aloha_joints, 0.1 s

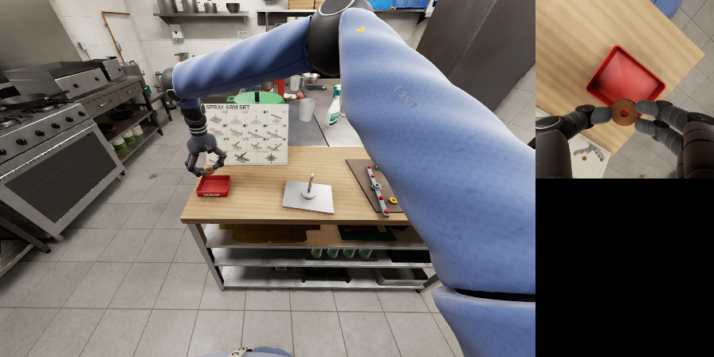R joints 114 -13 -110 77 -70 28 51, 712 331 933, 0 0 -100, -65 76 0, 33, tips 0 -30 159, 15 26 160, -15 26 160. Torso joints 585. Base. Camera 141 10 1409, 75 9 -65, 12 -99 0
[1.983, -0.230, -1.921, 1.344, -1.220, 0.488, 0.887, 0.22, 0.000, -0.030, 0.159, 0.015, 0.026, 0.160, -0.015, 0.026, 0.160, 0.585, 0.000, 0.000, 0.000]

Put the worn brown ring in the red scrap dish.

[1.984, -0.216, -1.916, 1.369, -1.218, 0.481, 0.889, 0.12, 0.000, -0.022, 0.156, 0.015, 0.019, 0.158, -0.015, 0.019, 0.157, 0.585, 0.000, 0.000, 0.000]
